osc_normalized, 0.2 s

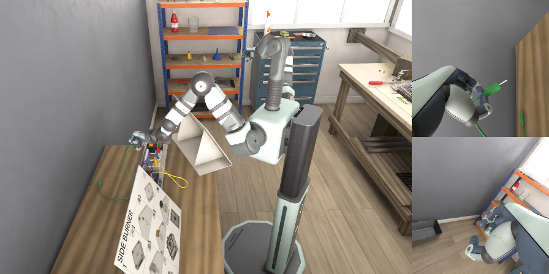R 491 -623 1181, 33 25 -91, 90 -37 22, 11, tips 15 23 91, 15 56 92, 5 37 62, -9 33 55. L 568 369 1041, 44 42 -79, -90 23 -38, 0, tips 14 -30 90, 16 -45 91, 5 -38 53, -9 -37 47. Base. Camera -336 1129 1839, 46 -70 -55, -84 -54 -1

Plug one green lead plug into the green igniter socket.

[-0.001, -0.002, -0.001, 0.000, 0.000, 0.000, 0.74, 0.000, 0.000, 0.000, 0.000, 0.000, 0.000, 0.000, 0.000, 0.000, 0.000, 0.000, 0.000, -0.172, -0.080, -0.020, 0.321, 0.005, -0.109, 1.00, 0.000, 0.000, 0.000, 0.000, 0.000, 0.000, 0.000, 0.000, 0.000, 0.000, 0.000, 0.000, 0.000, 0.000, 0.000]
